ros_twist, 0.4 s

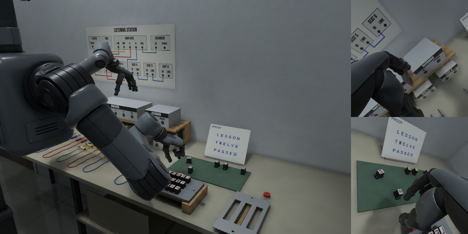R 538 -169 101, 10 2 -99, 82 -56 7, 14, tips 17 25 124, 25 68 125, 6 44 74, -13 40 66. L 583 168 346, 0 0 -100, -100 0 0, 96, tips 17 13 122, 29 -106 123, 6 -107 125, -18 -107 121. Base. Camera -225 -776 607, 75 59 -31, 61 -79 -1

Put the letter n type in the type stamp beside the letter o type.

right_twist: {linear: {x: 0.194, y: 0.054, z: -0.040}, angular: {x: 0.00, y: 0.03, z: -1.07}}
right_gripper: {position: 0.015}
right_thumb: {thumb_x: 0.000, thumb_y: 0.000, thumb_z: 0.000}
right_index: {index_x: 0.000, index_y: 0.000, index_z: 0.000}
right_middle: {middle_x: 0.000, middle_y: 0.000, middle_z: 0.000}
right_ring: {ring_x: 0.000, ring_y: 0.000, ring_z: 0.000}
left_twist: {linear: {x: 0.000, y: 0.000, z: 0.000}, angular: {x: 0.00, y: 0.00, z: 0.00}}
left_gripper: {position: 0.096}
left_thumb: {thumb_x: 0.000, thumb_y: 0.000, thumb_z: 0.000}
left_index: {index_x: 0.000, index_y: 0.000, index_z: 0.000}
left_middle: {middle_x: 0.000, middle_y: 0.000, middle_z: 0.000}
left_ring: {ring_x: 0.000, ring_y: 0.000, ring_z: 0.000}
cmd_vel: {linear: {x: 0.000, y: 0.000}, angular: {z: 0.000}}
